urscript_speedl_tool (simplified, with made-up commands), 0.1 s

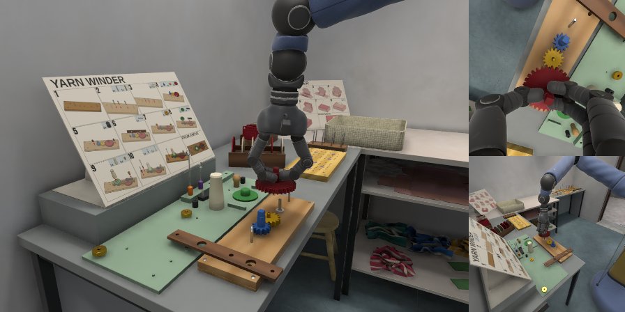R 99 265 682, -5 100 0, -99 -5 11, 2, tips 0 -15 158, 15 10 159, -15 10 159. Base. Camera 373, 0 29 96, 100 0 0

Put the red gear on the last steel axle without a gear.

speedl(in_tool([-0.009, -0.022, 0.086, 0.04, 0.07, 0.14]), a=5)
rq_move(255)
set_thumb([0.000, 0.000, 0.000])
set_index([0.000, 0.000, 0.000])
set_middle([0.000, 0.000, 0.000])
set_base([0.000, 0.000, 0.00])
